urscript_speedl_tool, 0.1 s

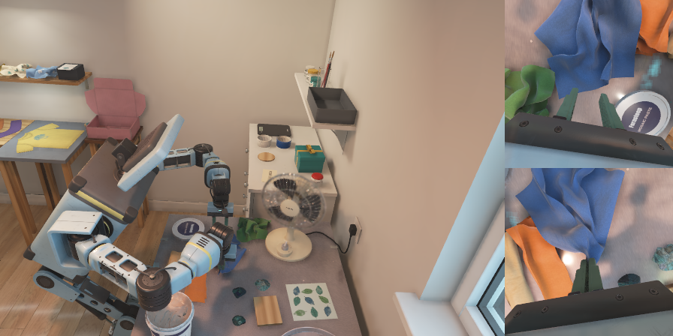R -59 1074 1015, 0 98 20, 100 0 -3, 2. L -81 1069 1236, 0 99 -12, -100 0 -2, 40. Base. Camera 1129, 3 52 86, 100 -6 0

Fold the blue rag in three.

speedl(in_tool([-0.004, 0.003, 0.000, 0.00, 0.00, 0.00]), a=5) # right
rq_move(248) # right
speedl(in_tool([0.006, -0.001, -0.001, 0.00, 0.00, 0.00]), a=5) # left
rq_move(163) # left
set_base([0.000, 0.000, 0.00])
